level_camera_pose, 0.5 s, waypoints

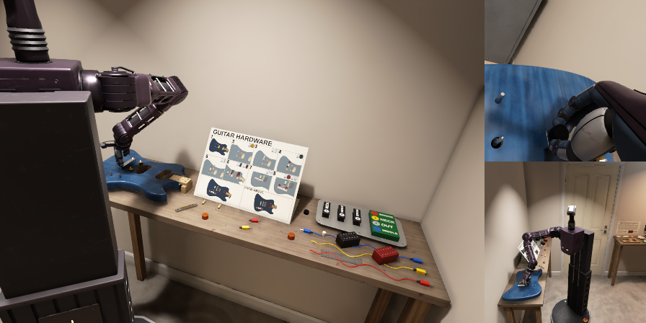R -501 572 1079, 0 100 0, -53 0 85, 13, tips 12 25 104, 20 49 105, 5 52 105, -8 34 48, -18 35 43. Base. Camera 657, 3 44 90, 100 -7 0
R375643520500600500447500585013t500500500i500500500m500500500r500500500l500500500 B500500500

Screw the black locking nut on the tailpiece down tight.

R375643520500600500551500586000t502511497i498494498m501496498l501499501
